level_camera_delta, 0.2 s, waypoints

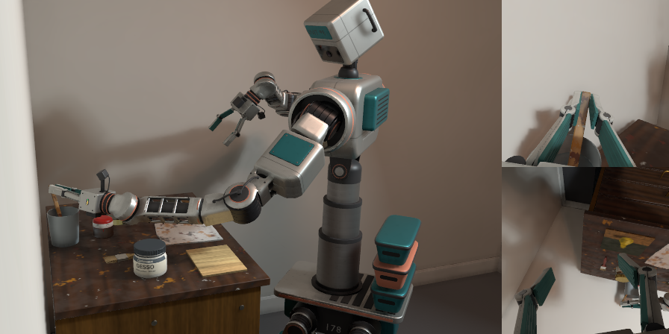R -112 445 2099, -65 75 -12, 53 34 -78, 106. L -587 528 1623, -93 -9 36, 34 20 92, 15. Camera 1547, 1 26 96, 100 -2 0

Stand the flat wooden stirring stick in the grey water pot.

R500500500 L500500500500500500535
